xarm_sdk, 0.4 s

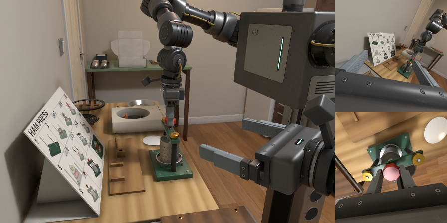R 442 -55 1021, 1 0 -100, -23 -97 0, 41. L 497 419 1178, 45 -89 -7, -89 -45 9, 110. Camera 715 763 1364, -29 -89 -34, -95 30 2
right.set_servo_cartesian([442.0, -55.2, 1020.7, -179.9, -0.5, -13.3])
right.set_gripper_position(315)
left.set_servo_cartesian([496.7, 419.1, 1178.2, 128.2, -83.6, -11.3])
left.set_gripper_position(850)

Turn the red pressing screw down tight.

right.set_servo_cartesian([441.4, -55.7, 1020.5, -179.8, 0.2, -65.6])
right.set_gripper_position(253)
left.set_servo_cartesian([496.7, 418.7, 1178.6, 128.7, -83.6, -11.8])
